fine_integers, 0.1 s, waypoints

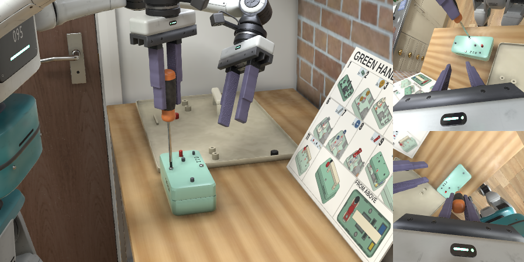R 392 87 209, 0 0 -100, -63 -77 0, 29. L 516 156 146, -20 -62 -75, -62 68 -40, 46. Base. Camera 529 -1031 574, -7 93 -36, 100 6 -3
39214,8668,20930,29568,-10568,-41,2883,51614,15572,14576,7861,-24932,7959,4640,0,0,0

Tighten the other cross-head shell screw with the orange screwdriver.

39231,8644,20507,26213,-17303,23,82,51673,15671,14594,7861,-24924,7961,4640,0,1,3
